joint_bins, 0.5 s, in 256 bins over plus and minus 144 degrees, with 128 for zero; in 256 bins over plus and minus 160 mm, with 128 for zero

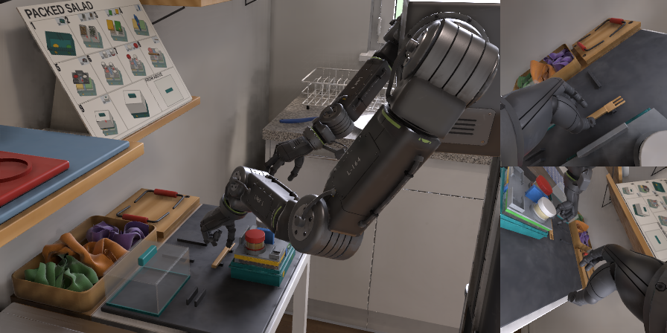R joints 18 83 -71 121 -34 -24 79, 384 -315 145, 37 -13 -92, 75 63 21, 50, tips 12 8 105, 20 70 106, 5 70 105, -9 34 56, -18 33 50. L joints 26 0 -58 73 1 -59 59, 479 -97 59, -9 -17 -98, -99 10 7, 12, tips 13 -22 104, 13 -56 105, 5 -36 63, -8 -34 56, -18 -33 50. Torso joints 936. Base. Camera 159 960 684, 22 -90 -37, -97 -23 1

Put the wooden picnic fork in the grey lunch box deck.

128 128 128 128 128 128 128 185 128 114 127 123 142 127 128 102 98 128 128 128 128 128 128 128 128 128 128 128 128 128 37 128 128 128 128 128 128 128 128 128 128 128 128 128 128 128 128 128 128 128
